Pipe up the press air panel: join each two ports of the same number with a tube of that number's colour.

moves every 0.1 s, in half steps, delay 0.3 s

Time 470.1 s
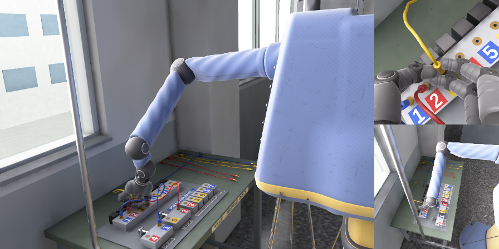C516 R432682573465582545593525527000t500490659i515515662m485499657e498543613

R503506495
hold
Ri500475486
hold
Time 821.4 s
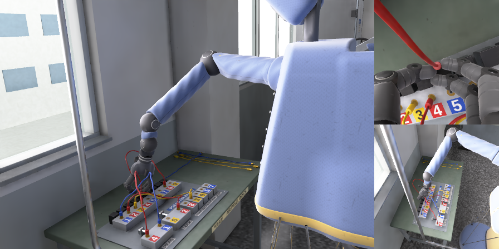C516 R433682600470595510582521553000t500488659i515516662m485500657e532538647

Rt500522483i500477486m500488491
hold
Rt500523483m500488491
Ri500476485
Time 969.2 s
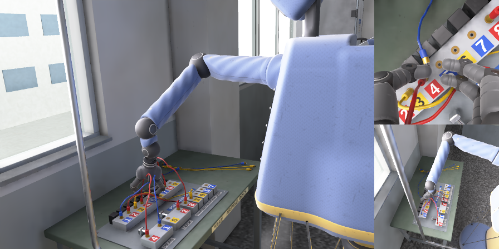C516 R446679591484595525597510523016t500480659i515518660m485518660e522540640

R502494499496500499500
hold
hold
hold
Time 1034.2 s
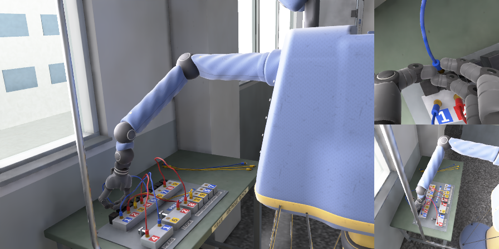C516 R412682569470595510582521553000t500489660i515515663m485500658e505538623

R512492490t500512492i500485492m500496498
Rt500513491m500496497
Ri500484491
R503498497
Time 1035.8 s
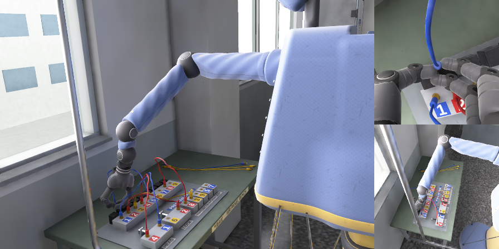C516 R414681568469595510582521553000t500489660i515516663m485500658e505537623

Rt500518487i500479487m500492494
Rt500523482i500474484m500488491
R505498496t500524481i500474483m500487490
hold
Ri500473483
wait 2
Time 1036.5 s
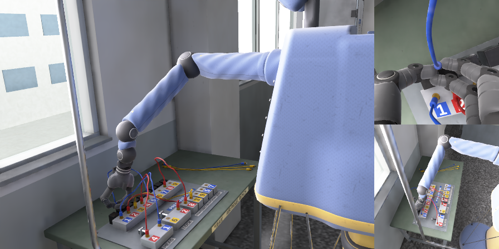C516 R415681568469595510582521553000t500489660i515516663m485499658e505537624

R503496497
R503492497
R503484497
R505480496
R516480499503500497500
R525480505506500494500t500521484i500475484m500489491
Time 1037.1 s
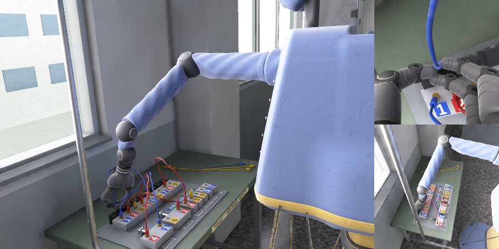C516 R415680568469595510582521553000t500489660i515516663m485499658e506536624

R523482507509500495500t500518488i500477487m500492494
R518486505507500496500t500515490i500481490m500494496
R511492501t500512492i500484492m500497497
Rt500511492
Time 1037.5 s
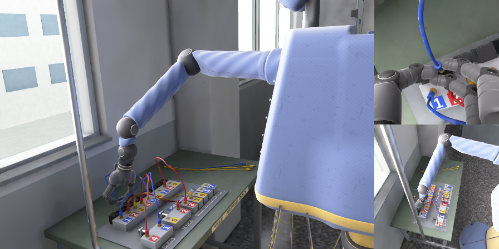C516 R418676569472595513583517553000t500491659i515515662m485499657e506532624

hold
hold
hold
hold
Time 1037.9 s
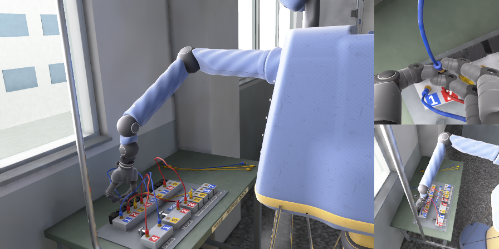C516 R420675570473595515583515554000t500490659i515516663m485499658e505532623

hold
hold
hold
hold
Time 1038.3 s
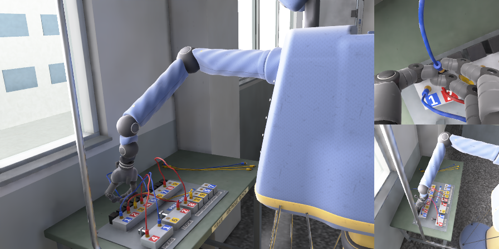C516 R420675570473595515583515554000t500490659i515516663m485499658e505532623

hold
hold
hold
hold
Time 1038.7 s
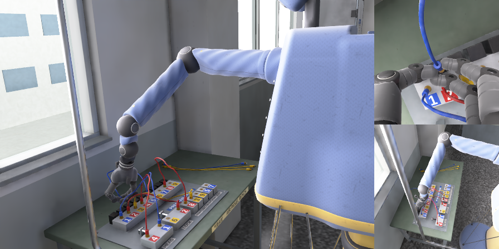C516 R420675570473595515583515554000t500490659i515516663m485499658e505532623

hold
hold
hold
hold
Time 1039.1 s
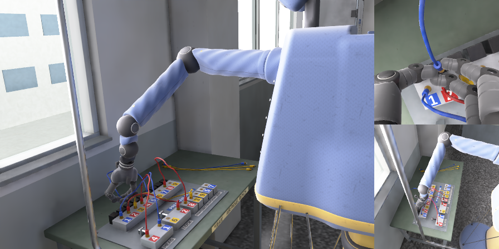C516 R420675570473595515583515554000t500490659i515516663m485499658e505532623

hold
hold
hold
hold
hold
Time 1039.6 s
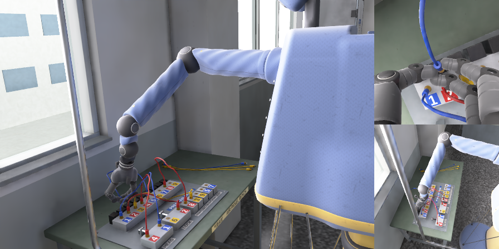C516 R420675570473595515583515554000t500490659i515516663m485499658e505532623

R500496500
R487498504t500510494i500486493m500498499
R471500509498500501500t500509495m500499499
R459506509497500503500t500508495i500487494e494514495
R452510507494500506500i500488494m500500499e494518495
R458508505494500506500
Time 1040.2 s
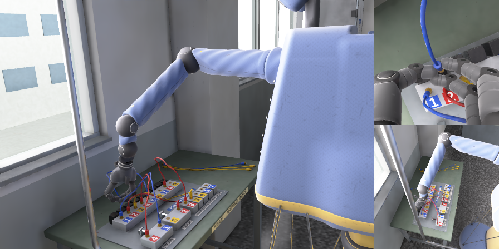C516 R417675571473595515583515554000t500490660i515516663m485500658e505532623

R471506503495500504500t500509494i500487493m500498498
R481494500t500510494i500486493
Rt500506496i500489495m500499500
Rm500500499
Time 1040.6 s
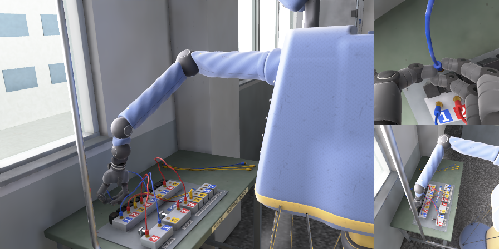C516 R408678573470595510583520553000t500490660i515516663m485500658e504535622

Rm500501500
hold
hold
R502500499
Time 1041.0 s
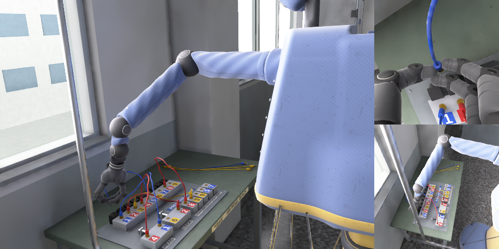C516 R407678573470595510583520553000t500490660i515516663m485501658e504535622

hold
R501498497
hold
hold
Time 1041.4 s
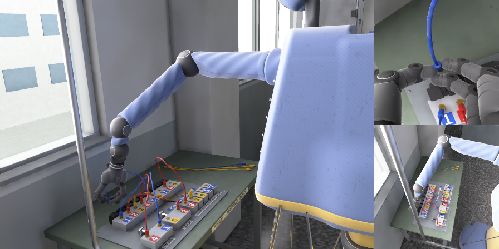C516 R407678573470595510582521553000t500490660i515516663m485501658e504536622

hold
hold
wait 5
R519506488
R535514479
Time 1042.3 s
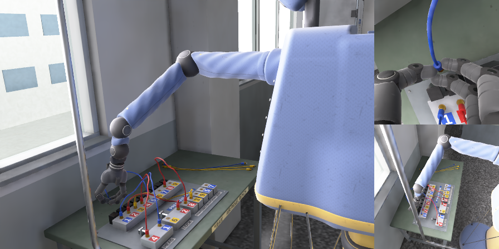C516 R407678573470595510582521553000t500490660i515516663m485501658e504536622

R530512482
R516506491
R508502493
R506498494
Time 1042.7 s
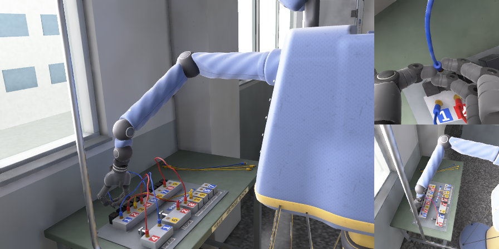C516 R412680570470595510582521553000t500490660i515516663m485501658e505537623

R506496494
R508496493
R508498493
R508498493
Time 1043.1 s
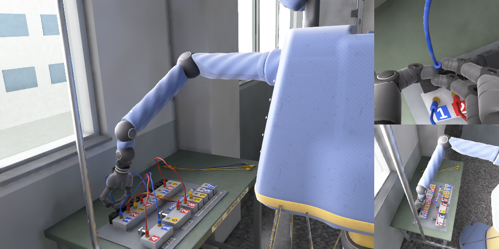C516 R413681569470595510582521553000t500490660i515516663m485501658e505537623

Rt500508495m500499500
R505496494t500509494i500488494m500498499
Rt500507495i500489495m500499500
Rt500509494i500488494
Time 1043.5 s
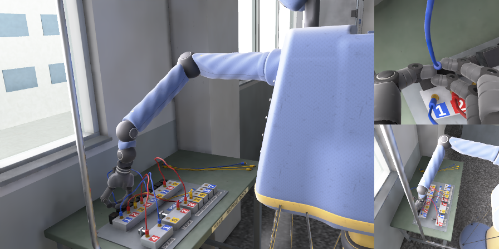C516 R415681568470595510582521553000t500489660i515516663m485501658e506537624

Rt500508495
Ri500489495
hold
hold
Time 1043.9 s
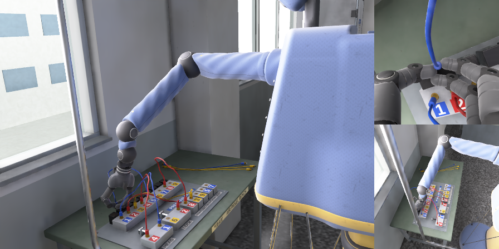C516 R415681568470595510582521553000t500489660i515516663m485501658e506537624

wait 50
Rt500510493i500487493m500498498
Rt500513491i500484492m500496497
hold
hold
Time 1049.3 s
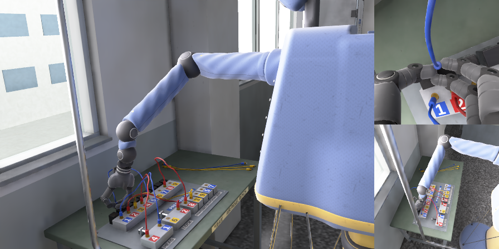C516 R415681568470595510582521553000t500489660i515516663m485501658e506537624

Rt500516489i500482490m500494496
R503496497t500514490i500483491m500495497
R503492497t500517489i500481490m500493496
R501488497t500519486i500479488m500492494
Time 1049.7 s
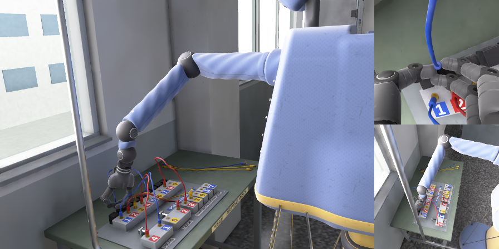C516 R415681568470595510582521553000t500489660i515516663m485500658e506537624

R501482497t500521485i500477487m500490493
R508480498501500497500t500520485
R519480500505500496500t500517488i500480489m500493495
R524482503509500495500t500512491i500483491m500496497
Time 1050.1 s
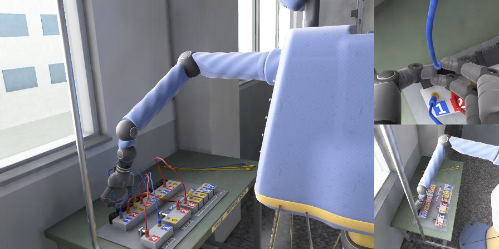C516 R415679568470595510582521553000t500490660i515516663m485500658e506536624

R520484504509500495500t500511492i500484492
R513488502505500496500
hold
hold
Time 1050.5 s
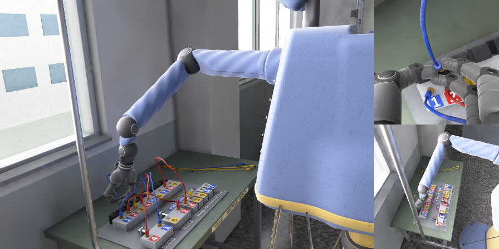C516 R419675570473595515583516554000t500490660i515516663m485500658e505532623

hold
hold
hold
hold
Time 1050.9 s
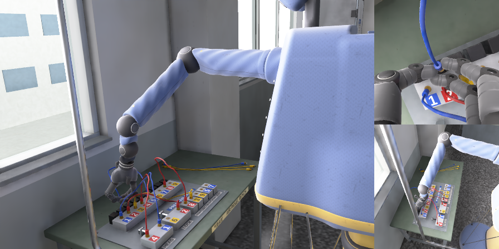C516 R420675570473595515583515554000t500490660i515516663m485500658e505532623

hold
hold
hold
hold
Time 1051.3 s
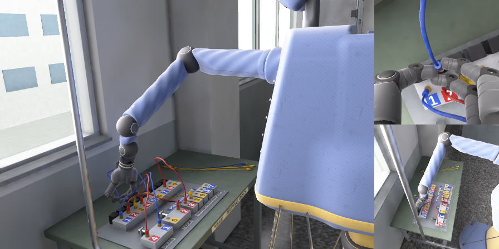C516 R420675570473595515583515554000t500490660i515516663m485500658e505532623

hold
hold
hold
hold
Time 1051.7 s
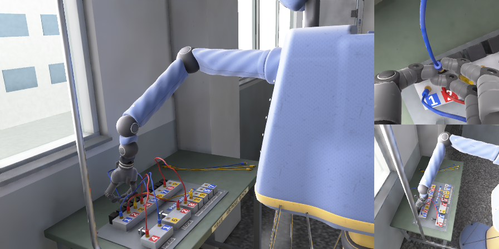C516 R420675570473595515583515554000t500490660i515516663m485500658e505532623

hold
hold
hold
hold
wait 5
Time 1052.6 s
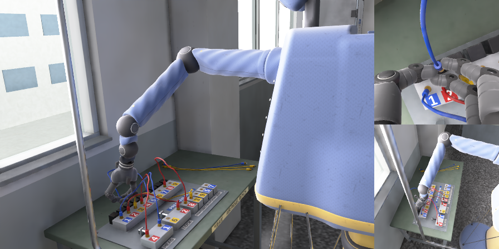C516 R420675570473595515583515554000t500490660i515516663m485500658e505532623

hold
hold
hold
hold
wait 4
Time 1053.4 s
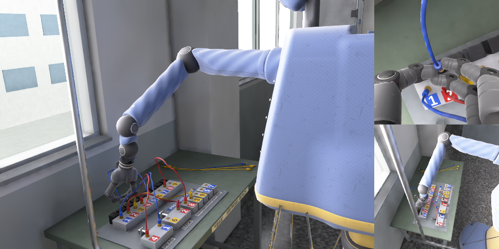C516 R420675570473595515583515554000t500490660i515516663m485500658e505532623

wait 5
R486498502t500511493i500485492m500497498
R471500509t500510494i500486493
R458506507497500503500t500509494i500487493m500499499
R449508503494500506500t500508495e497520497
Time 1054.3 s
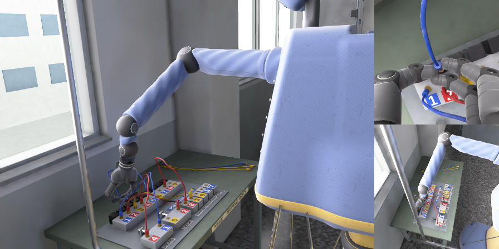C516 R419675570473595515583515554000t500490660i515516663m485500658e505532623

R454506502494500506500e496518495
R466504500495498504500t500509494m500498498e497516497
R485500498i500487494m500498499
R495494497499500503500t500507495i500488494m500499499
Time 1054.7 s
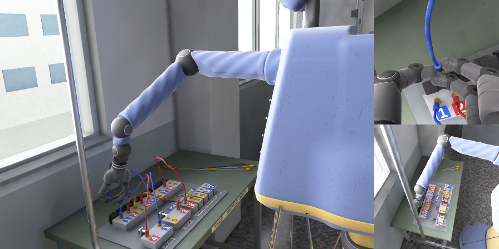C516 R408677572471595512583519553000t500490660i515516663m485501658e504535621

Ri500489495
hold
hold
hold
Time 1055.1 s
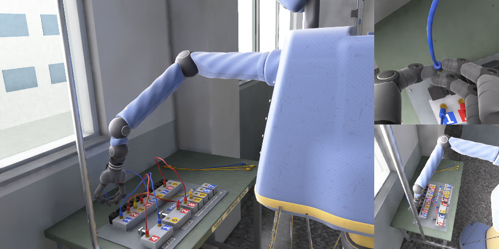C516 R406678572470595510582520553000t500490660i515516663m485501658e504536621

hold
hold
hold
hold
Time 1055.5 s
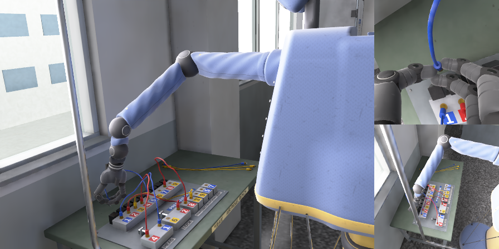C516 R406678572470595510582520553000t500489660i515516663m485501658e504536621

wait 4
R520506490
R538514480
R533512484
R517506488
R508502493
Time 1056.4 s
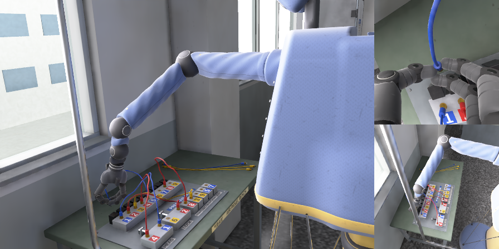C516 R409679571470595510582520553000t500489660i515516663m485501658e505537623

R506500494
R506498494
R508496493
R509496495
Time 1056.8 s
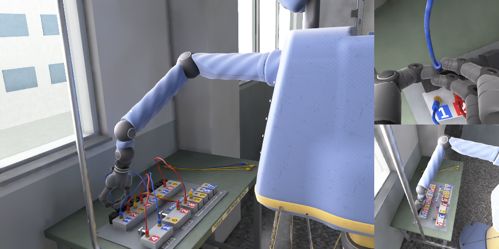C516 R413681569470595510582520553000t500489660i515516663m485501658e505537623

R507498496
hold
R503498495
R503496495
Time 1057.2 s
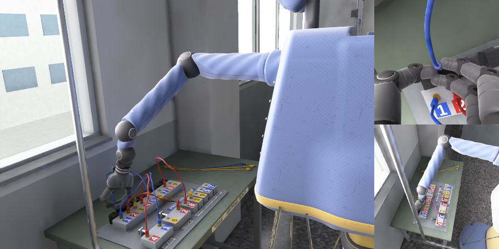C516 R414681568470595510582520553000t500489660i515516663m485501658e505537623

Rt500509494i500488494
Rt500510493i500487493m500498498
Rt500511493i500486493m500497498
Rt500512492i500485492m500496498
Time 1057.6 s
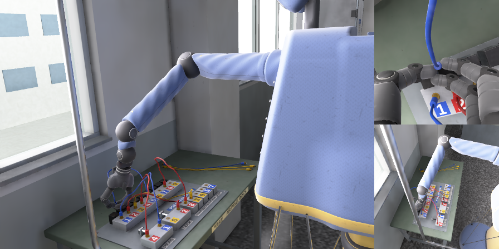C516 R415681568470595510582520553000t500489660i515516663m485501658e505537623

Rt500513491i500484492m500495497
hold
hold
hold
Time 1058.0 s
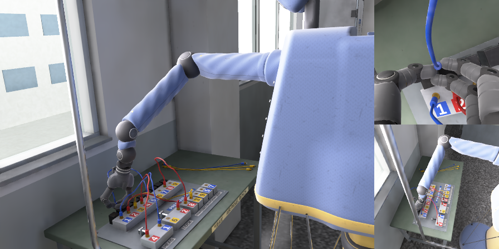C516 R414681568470595510582520553000t500489660i515516663m485500658e505537623

hold
R503500497
R503502497
R503504497
R503504497
R503506497
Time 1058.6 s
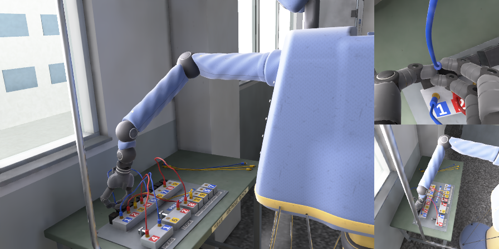C516 R415681568470595510582521553000t500489660i515516663m485500658e505537623

R503508497
hold
hold
hold
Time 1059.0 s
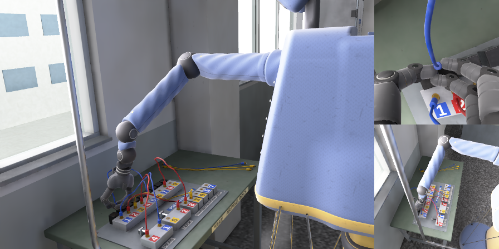C516 R414681568470595510582521553000t500489660i515516663m485500658e505538623

R505508494
hold
R505506496
R503498497
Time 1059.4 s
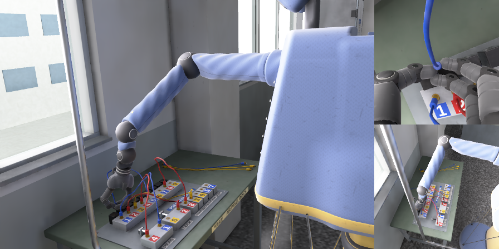C516 R414682568470595510582520553000t500489660i515516663m485500658e505538623

R503494497
R503494497
R501494497
hold
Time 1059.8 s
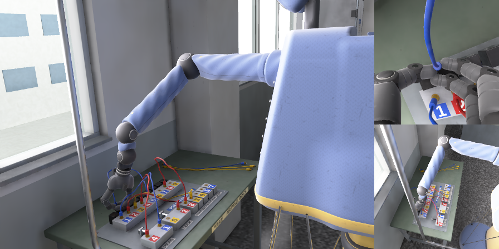C516 R415682567470595510582520553000t500489660i515516663m485500658e505538623

hold
hold
hold
hold
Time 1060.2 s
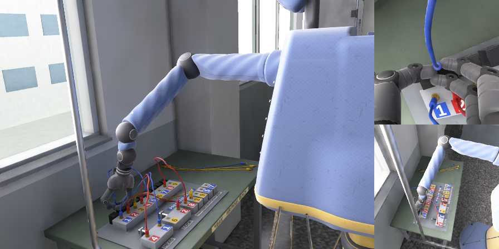C516 R415682567470595510582520553000t500489660i515516663m485500658e505538623

Rt500519487i500480489m500492495
Rt500524481i500475485m500487491
hold
Rt500524481i500474484
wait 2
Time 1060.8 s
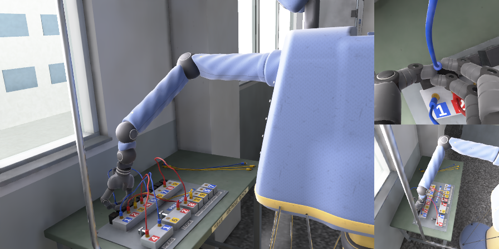C516 R415682567470595510582520553000t500490660i515516663m485499658e505538623

R503494497
R503490497
R501484497
R503480497
R515478502503502497500t500523482i500475485m500489491
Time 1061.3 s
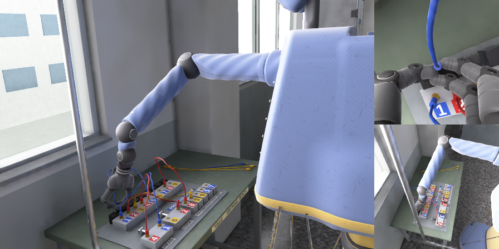C516 R415681568470595510582520553000t500490660i515516663m485499658e505538623

R523478507507502496500t500519486i500477487m500492493
R523478507509500495500t500515489i500480489m500494495
R519482507507500496500t500512492i500483491m500497497
R511490503505500496500t500511492
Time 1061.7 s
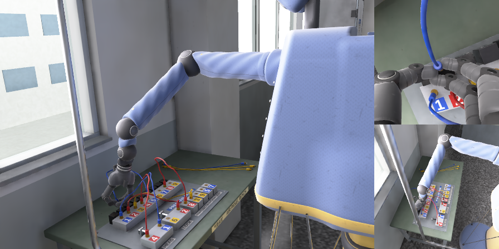C516 R418677569471595512583518553000t500491659i515516663m485499658e506534624

R504496499
hold
hold
hold
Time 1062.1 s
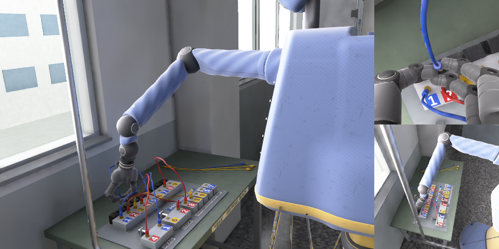C516 R420675570473595516583514554000t500490659i515516663m485499658e505532623

hold
hold
hold
hold
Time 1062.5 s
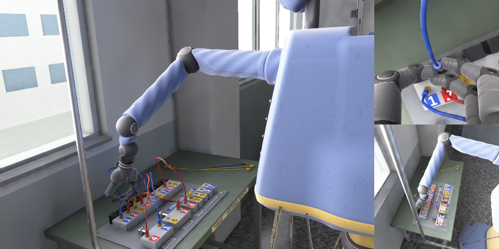C516 R420675570474595516583514554000t500490659i515516663m485499658e505532623

hold
R496476501497500497500e500486500
R489452504496500493500
R485424505496500493500t500513491m500496497
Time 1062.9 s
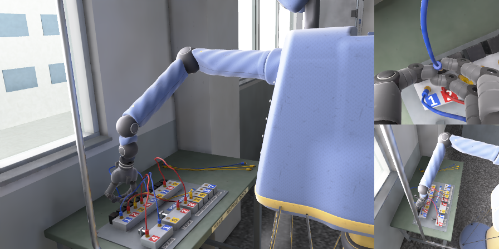C516 R420675570474595516583514554000t500490659i515516663m485499658e505532623

R487406504495500491500t500512492
R491388505496500493500t500513491
R494378502496500495500t500515490i500481490m500494496e517428501
R500378500498500494500t500517488i500479488m500492494
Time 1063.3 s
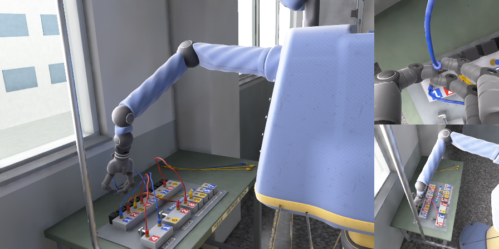C516 R417660571479597513584511554000t500490659i515516663m485499658e507522623

R504378501498498494500t500519486i500477487m500490493
R523384507498494494500t500521484i500476485m500489492
R550394518496490495500t500523482i500474484m500487490
R580420528499484496500e576448550
